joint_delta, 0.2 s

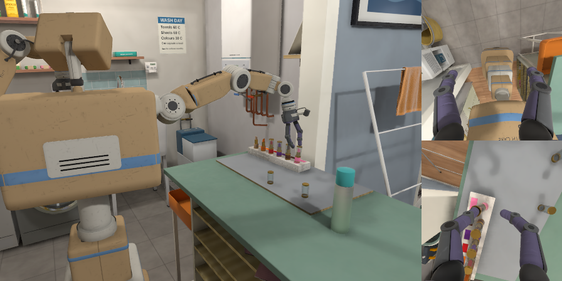R joints -19 115 -54 41 -55 57 -60, 41 -824 134, -23 -11 -97, -41 91 -1, 40, tips 0 -33 149, 0 24 146. L joints 144 -12 -128 63 -74 67 -113, 404 68 284, 0 0 -100, 0 -100 0, 126, tips 0 75 146, 0 -74 147. Torso joints 479. Base. Camera -961 -63 501, 90 -34 -27, -36 -93 -2

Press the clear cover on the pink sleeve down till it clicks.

R552517484545465453477501t500502498i500502500 L500507504506499495500500 B500500500
